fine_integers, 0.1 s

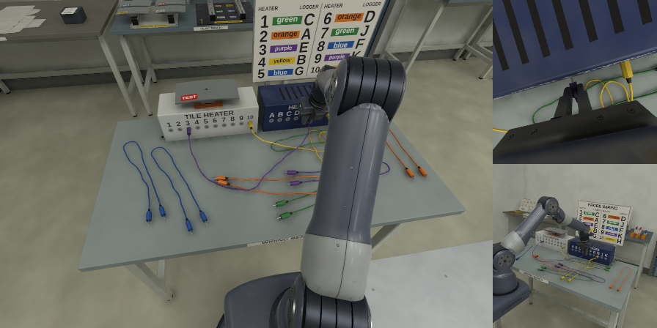R 671 -175 65, 33 0 -94, 1 -100 0, 13. Base. Head -9 50. Camera 17 160 648, 63 -11 -77, -15 -99 1
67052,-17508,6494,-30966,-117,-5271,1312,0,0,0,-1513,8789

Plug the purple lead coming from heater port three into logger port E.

67654,-17581,6472,-30958,-124,-5334,47,7,1,1,-1514,8786
